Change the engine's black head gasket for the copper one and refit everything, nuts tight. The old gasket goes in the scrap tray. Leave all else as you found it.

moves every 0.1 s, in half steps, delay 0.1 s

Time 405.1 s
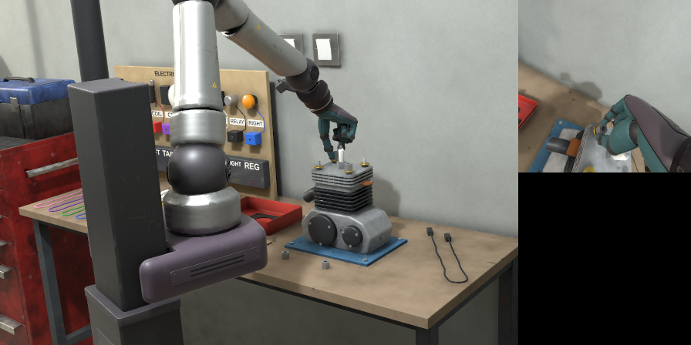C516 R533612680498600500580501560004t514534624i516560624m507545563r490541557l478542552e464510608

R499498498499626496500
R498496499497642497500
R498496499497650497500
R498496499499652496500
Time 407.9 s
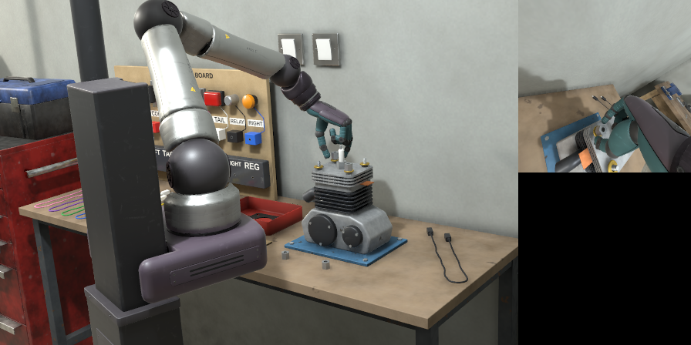C516 R533612680499600499600501504014t515526625i515568626m506542571r490541563l478541557e442525629

R496498499502388499500r500500502e621422393
R498494499502400499500m500501502l501500501e619444404
R498494501504408499500r500499501l501500501e614462416
R499494498504414499500e609476426
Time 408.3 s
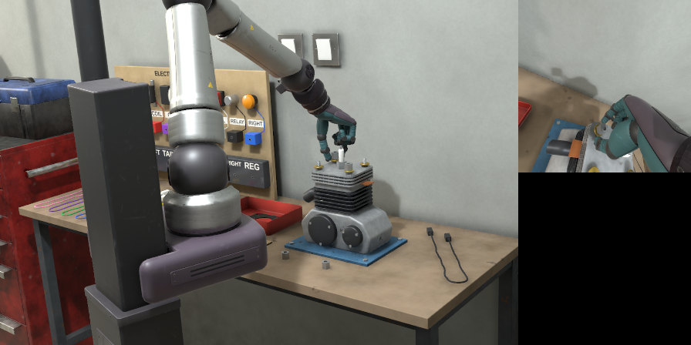C516 R533613680499600498579502561015t515526624i516568626m506543574r490541566l478540559e459511612

R499492498504416499500l500499501e603486437
R499492498502416499500e598496447
R500492500502414501500e594504456
R500494500504410501500e591512470
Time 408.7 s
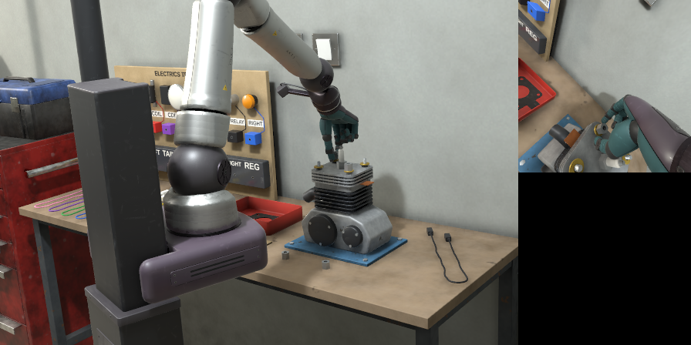C516 R533613680500600498543502590015t515526624i516568626m506544574r490540566l478539560e475508602

R500494500504394501500
R500496500504374501500
R500496500502358501500
R499496498503350503500
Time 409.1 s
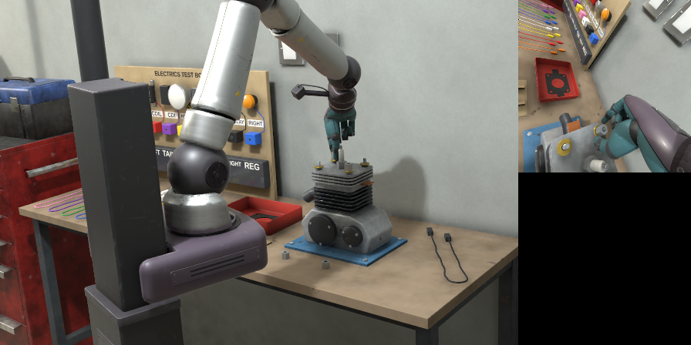C516 R533613681501600499486501599015t515526624i516568626m506544574r490540566l478539560e490511598

R499496496501348504500
R498498494501352502500t500504500i500495500e587582562
R500500494499390502500i500494500
R500500494t500504500i500494499
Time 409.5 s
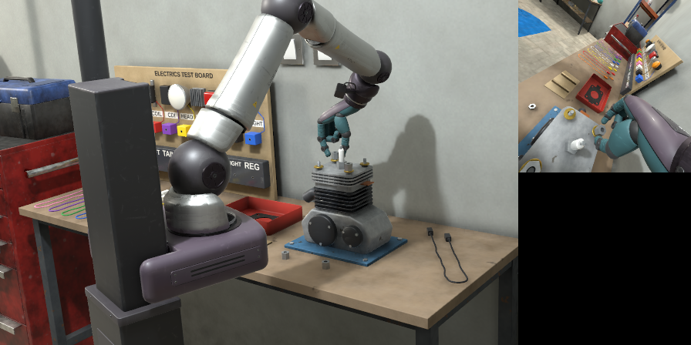C516 R532612681501600501418500557012t515527624i516565626m506544574r490540566l478539560e506521604

R498500494499488502500t500504500i500496499
R498498494500526500500i500497500
R499498496500568500500t500501500
R499498498500606500500t501505498i501495498m500500499l501500499
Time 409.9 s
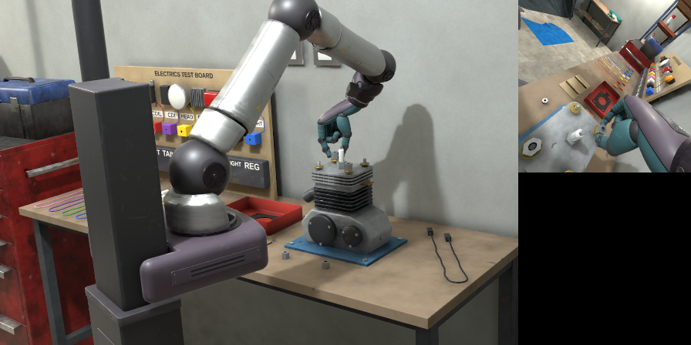C516 R532612681500600500413500550007t515531624i516561626m506544574r490540566l478539560e509525607

R499498498500634500500t502513496i502488495m500500497r500500497l501500497
R501498496500648500500t503519494i503483493
R500498494500650500500m500500497r500500497l501500497
R500498494500648500500t503519494m500500497r500500497l501501497
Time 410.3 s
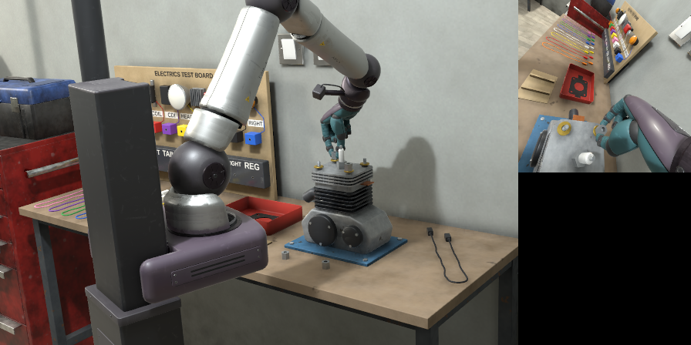C516 R533613681500600499466501594004t514532624i516559624m506544572r490540563l479539557e499516600

R498498494501632498500m500500497
R499498496501612498500t504517494i503483493m500500497r500500497l500500498
R499498496501596498500m500500497r500500497l500500498
R499498496501586498500
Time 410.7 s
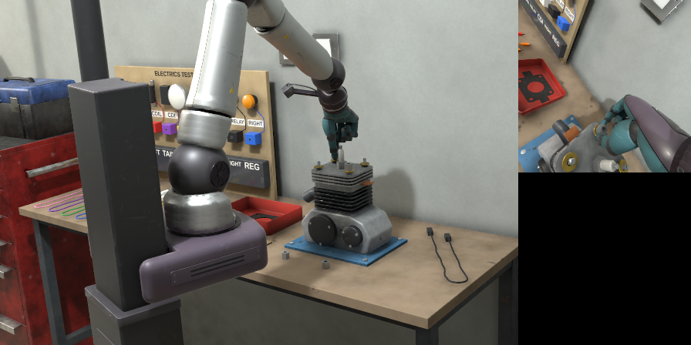C516 R533613680499600499535501594004t514533624i517560625m507544568r490540560l479540554e483509598

R497498497501584498500m500500497r500501498l500501498e391506558
R498498499499582498500e391516564
R498498499499582498500m500500497r500501498
R498498499498592499500
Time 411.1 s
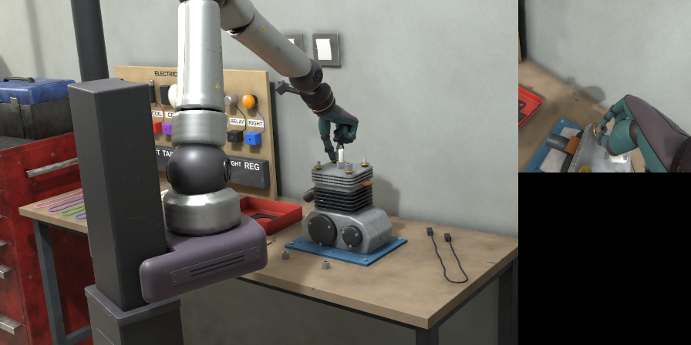C516 R533613680499600500573501568004t514534623i517560625m507544565r490541558l479540552e467509606

R498498499499610498500m500501498r499501499l500501499
R498496499499628496500
R498494499499642496500
R498494499499650496500t504517494r500502499
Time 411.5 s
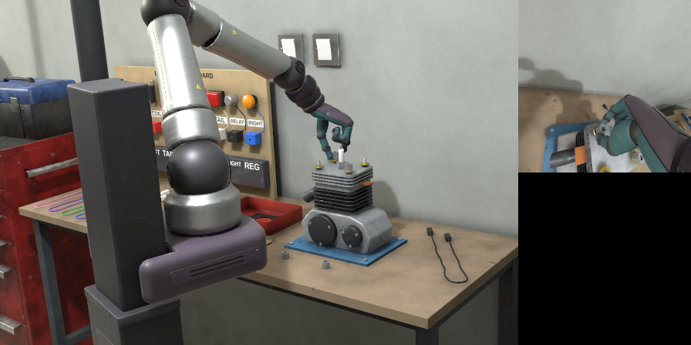C516 R533613680498600500599502515004t515533624i517559625m507545563r490541556l478541551e447518622

R498496499497652497500
R498496501498654499500
R498496501498654499500
R498498501498654501500
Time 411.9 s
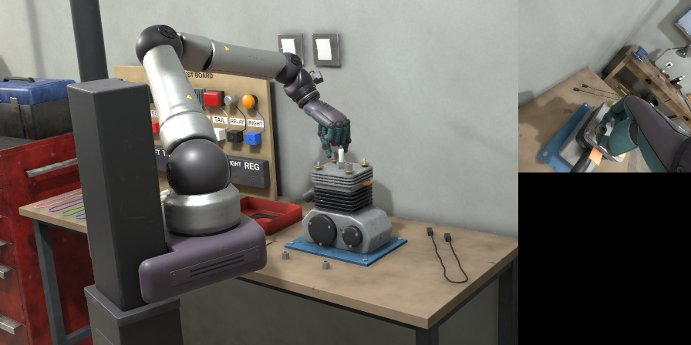C516 R533613680500600501578501437005t514533624i517559625m507545563r490543556l478542551e439539641

R498498501498654501500
R498496499498636501500
R498496499498592501500t506517494
hold
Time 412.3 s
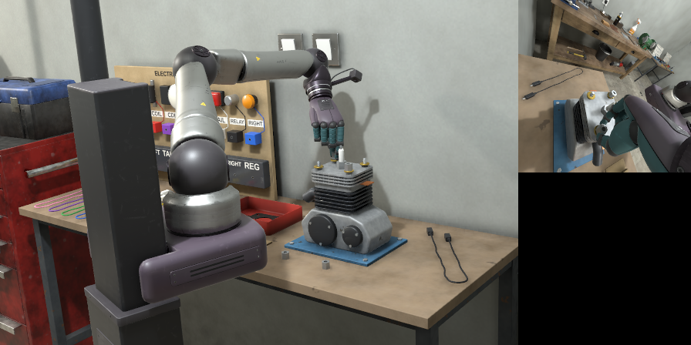C516 R533613680501600501509501400004t514533623i517560625m507545563r490543556l478542551e456552652

hold
hold
hold
Rt504515496i501485495
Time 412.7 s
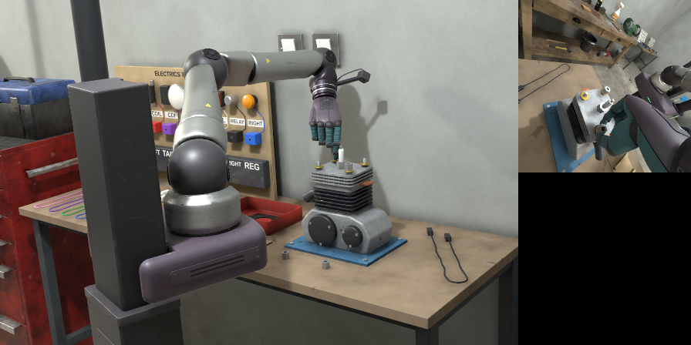C516 R532613680500600500496500400004t515533624i517559625m507545563r490543556l478542551e461554653

Rt502506498i500494498
R499496498500494500500t500499500i500501500
R499498498500482500500t500497500i501502500
R499498498500446500500t500496500i501504500
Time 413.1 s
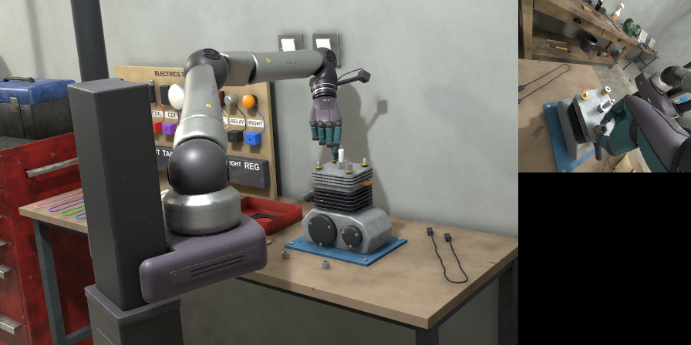C516 R532613680500600500497500400007t515532624i516561625m507545563r490543556l478542551e461554653

R499498498500406500500e413468477
R499498496500376500500t500497500m500500501
R499496496498360501500t500498500i499502500m500499505r500499502l501498503
R499496496498356499500t500498500i499502500m500499506r500498506l500498505
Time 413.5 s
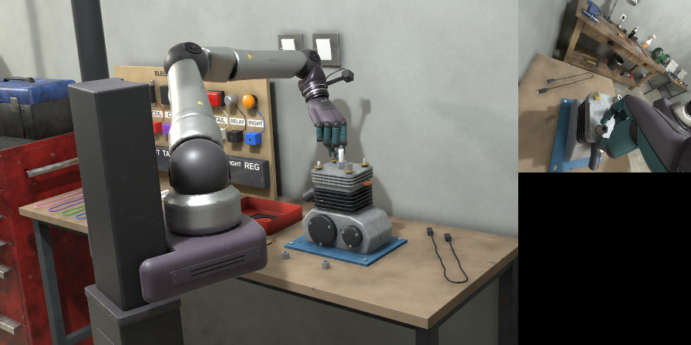C516 R533613681500600501544501410012t515528624i517565625m507545563r490543556l478541551e451550651

R499498496498354499500i499502500m500500506r500498505l500499504
R497498497499352498500i499502500m500500506r500497504l500500502
R497500497499352498500t500499501m500500502r500498503l501500502
R497500497502352499500m500500502r500499503
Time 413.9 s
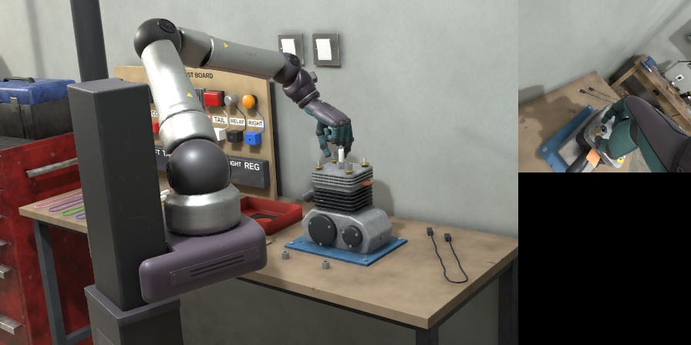C516 R533612680499600500595501469014t515527624i516567625m507544571r490540562l478540555e439535638

R497502497502356499500m500500502
R498500499502372499500m500499503r500500502l500500502
R498496499503390497500m499500502r500501502e621424395
R498494501503404497500l500500502e615448412
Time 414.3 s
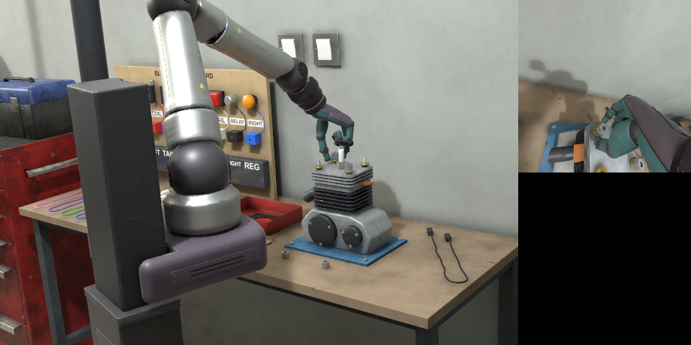C516 R533614680498600499591502542015t515526625i516568625m507543574r490539565l479539558e451516619

R498492499503412497500e611464421
R499492498501414498500e608476430
R501492498502416499500e602488440
R501494498502414499500e599498451
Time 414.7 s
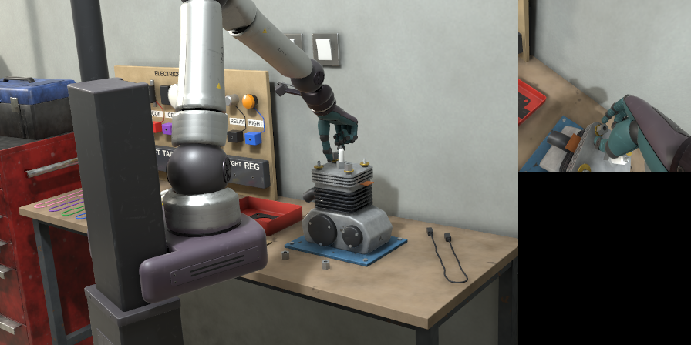C516 R532613680500600499560501580015t515526625i516568625m506544574r490540566l478540559e468509606

R499494498502402501500
R500494500504388501500
R500494500505374503500
R500494500505364503500
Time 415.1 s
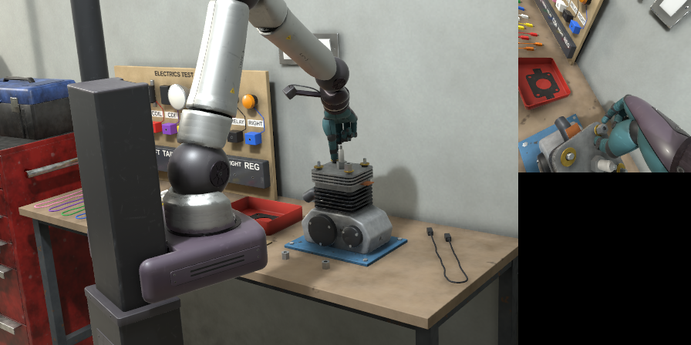C516 R533613680501600498510502599015t515526625i516568625m506544574r490540566l478540559e484509599

R499496498503358503500
R499498496501354502500
R499498496501354502500
R500500494499358502500t500505500i500498501
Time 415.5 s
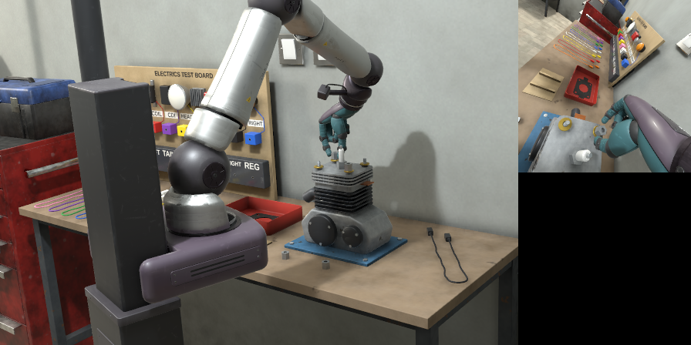C516 R532612681501600500438501578015t515526625i516568625m506544574r490540566l478540559e501517601

R500500494499392502500t500506500i500497501
R500500494499436502500t500506500i500496500
R501498496499476502500t500504500i500493500
R499498496499504502500t500504499i500495499
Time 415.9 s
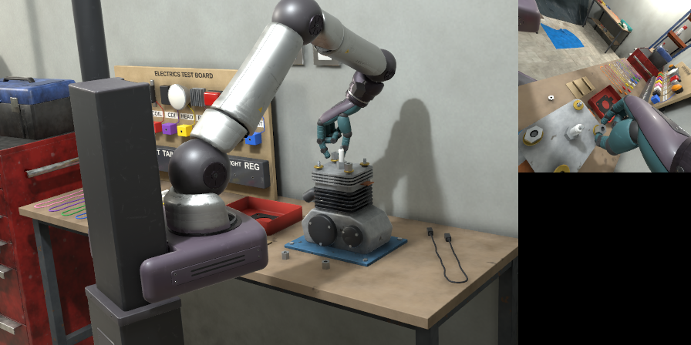C516 R533613681500600500406500533009t515531625i516565626m506544574r490540566l478540559e511527609

R499498496500544500500t501510497i501490497m500500498r500500498l500500498e481476482
R499498496500586500500t500502500i500498500m500499500r500501500l500499500
R499498496500620500500t500504499i500497500
R499498496500638500500t501511497i501491497m500500499r500500499l501500500
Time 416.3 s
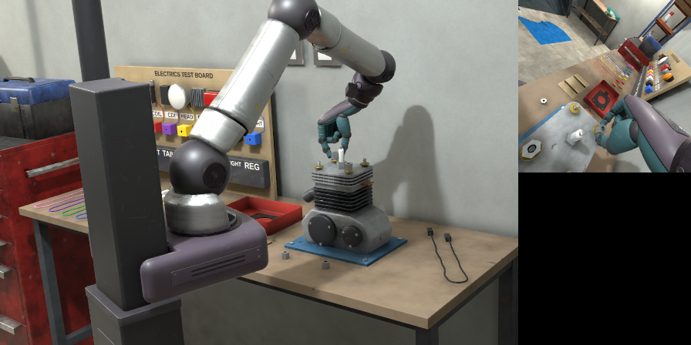C516 R533613681500600500417500556006t514531625i516561626m506543573r490540565l478539559e509525607

R501500496500644500500t503516495i502486495m500500497r500500497l501501497
R501498496500646500500t503512497i501491497
R499498496502640499500t503510497i501493498m500500497r500500497
R499498496501632498500t503509497i501494498m500500497r500500497l500500498
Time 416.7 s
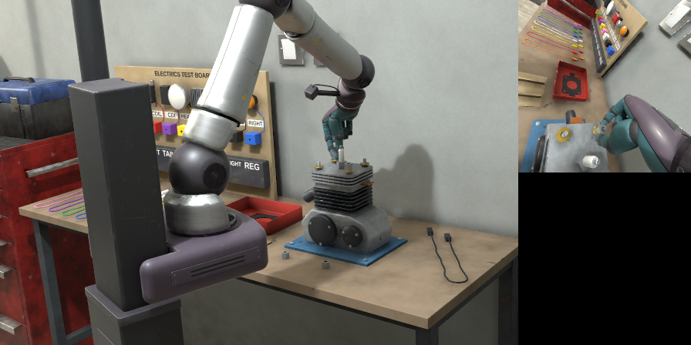C516 R533613681499600499480501598004t514532625i516559625m506544571r490541563l479540556e496514599

R499500496501620498500t503508498i501494498m500500497l500500498
R499498496501604498500t503507498i501494498m500500497r500500497l500501498
R497498497501592498500t503509497i501491497m500500497l500501498
R498498499502584499500t503512496i502488496m500500497r500501497l500501498e395504555
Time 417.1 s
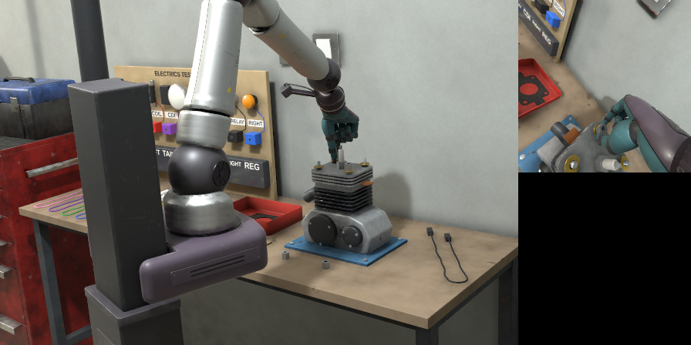C516 R533613680499600499543501590004t514533624i516561625m506544567r490541560l479540554e480509599

R498498499500584500500t503514496i502486495m500500497l500501498e391514564
R498498499499586498500t503517495i503483494e388524571
R498498499499588498500t504518494i503481493m500501498r499501499l500501499
R499498498499596496500i503482493r499501499
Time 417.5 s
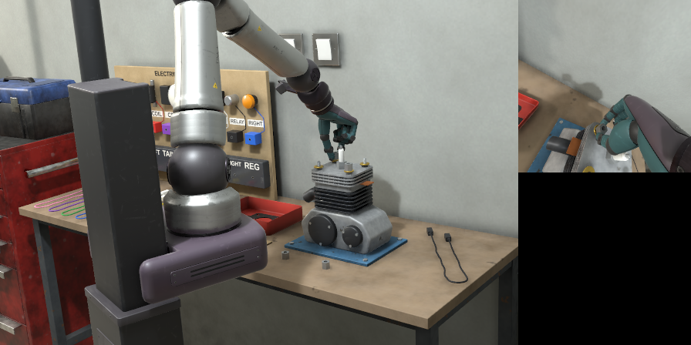C516 R533613680498600500579501562003t514534624i516560625m506544564r490541557l478541552e464510608

R499496498499612496500t504516495i503483494
R498496499499628496500t503515495i503485495r500501499
R498496501499640496500i502485495m500500499
R498496501499644496500t502514495i501486495
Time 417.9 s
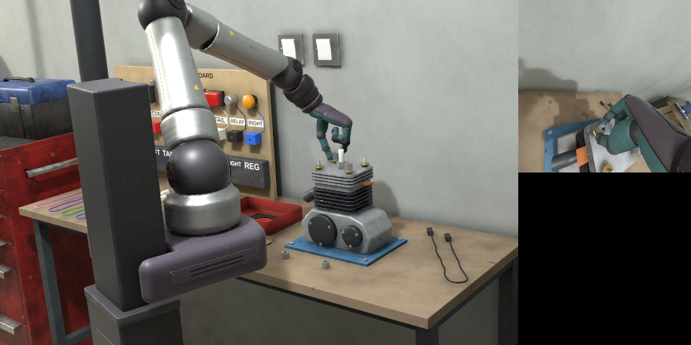C516 R533613680499600500600501505004t515533624i517560625m506545563r490543556l478542551e445520624

R498496501498646499500t502514496i501487496
R498496499498646499500t503513496i502488496
R498498499498646501500
R498498499498646501500t503511497i502490497
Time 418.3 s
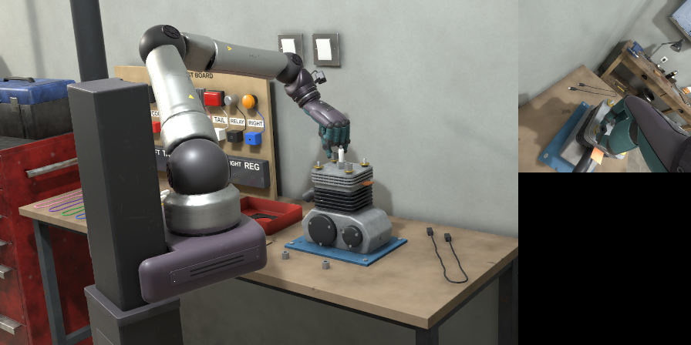C516 R533613680500600501574501433005t515533624i516560625m506545562r490543556l478542551e441539642

R498498499498646501500t503510497
R499498498498626501500t503509497i501491497
R499498498498584501500t503508498i501492497
hold
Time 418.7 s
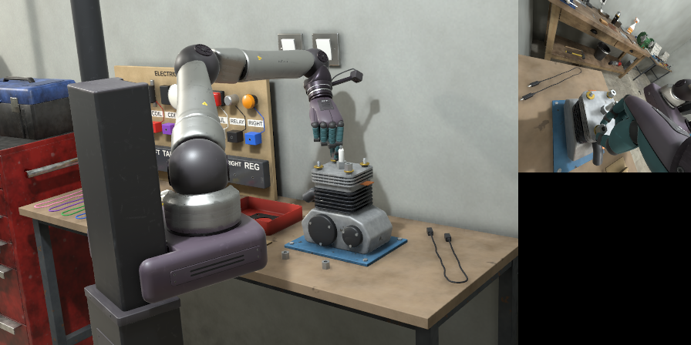C516 R532613680501600500508500400005t515533624i516560625m506545562r490543556l478542551e457552652

Rt503510497i502490497
Rt503514496i502486496
R499496498500502500500t503516495i502484495
hold
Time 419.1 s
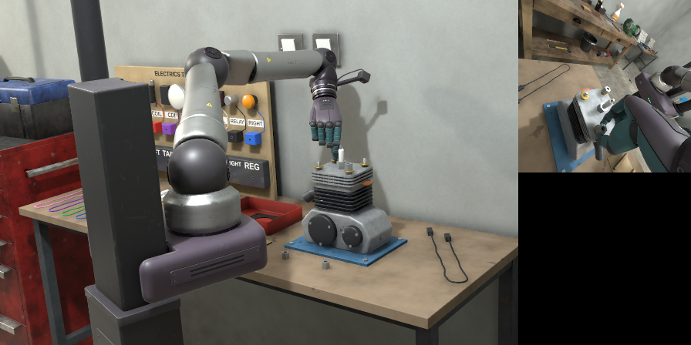C516 R532613680500600500497500400004t515533624i516560625m506545562r490543556l478542551e462554653

Rt503513496i502487495
Rt502509498i501490497
Rt501503499i501496499
R499498498500498500500t500499500i500501500
R499498496500488500500t500497500i500503500
R499498496500472500500t500496500i499504500
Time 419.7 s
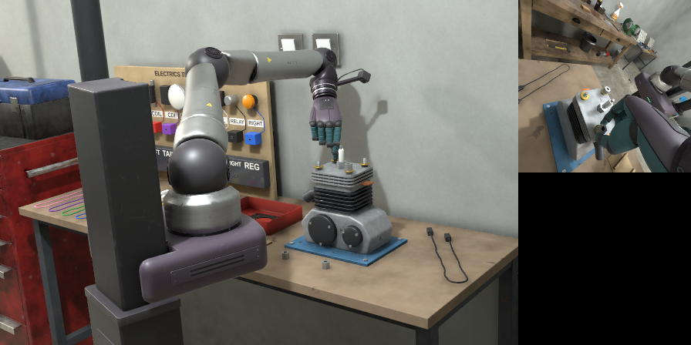C516 R532613680500600500496500400006t515532624i516562626m506545562r490543556l478542551e462554653

R499498496500436500500t500494500i499506500m500500502r500499504l500500502
R499498498501398502500m500499507l501498505
R499498498500368500500i500502500m500499505r500497504l501497504
R499498496500354500500m500499507r500499505l501498504
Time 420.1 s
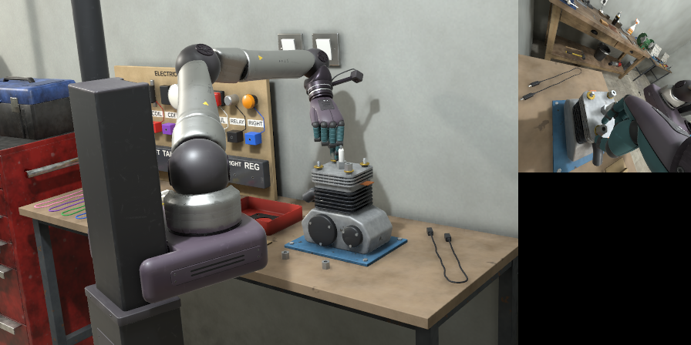C516 R533613681500600500523500403014t515527624i515568626m506544565r490542559l478541553e455550651

R499498496499348498500m500500505r500499505l500500503e409408414
R499498496499346498500m500500505r500500504l500500503
R499498496499346498500
R497498497499348498500m500500502r500500501
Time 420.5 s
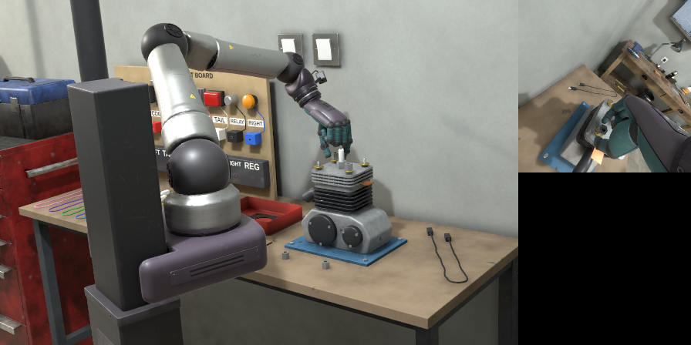C516 R533613680499600500586501449015t515526624i515568626m506543572r490540565l478540558e441536639

R497500497499358498500l500500501
R497500497502372499500
R498500499502386499500
R498496499504400499500e621436404
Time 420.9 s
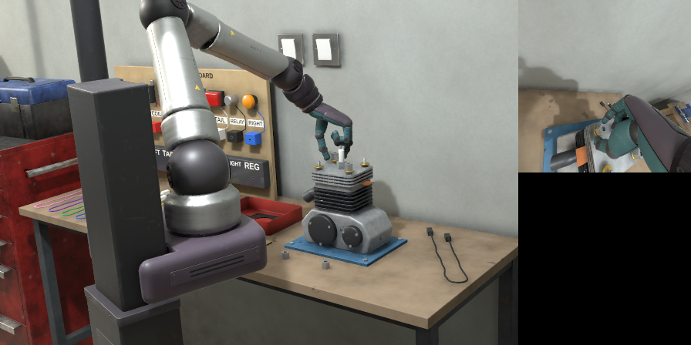C516 R533613680499600499597502526015t515526624i515568626m506543574r490540566l478539559e448518621

R499494498504410499500e616454413
R499492498504416499500e610470423
R501492498502418499500e606482433
R501494498502418499500e599492443
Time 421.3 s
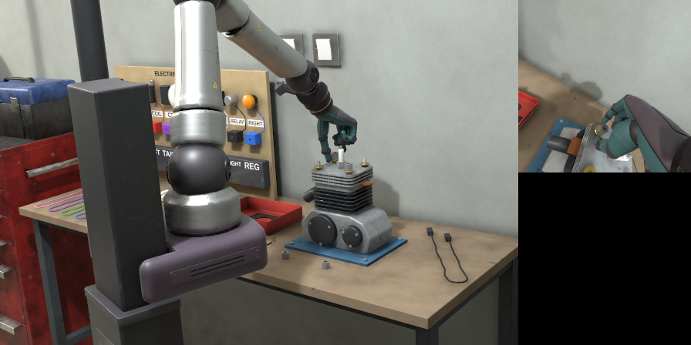C516 R532614680499600499571501571015t515526624i515568626m506543574r490540566l478539559e467509607

R499494498502416499500
R500494500504414501500
R500494500504402501500e594518473
R500494500503382503500
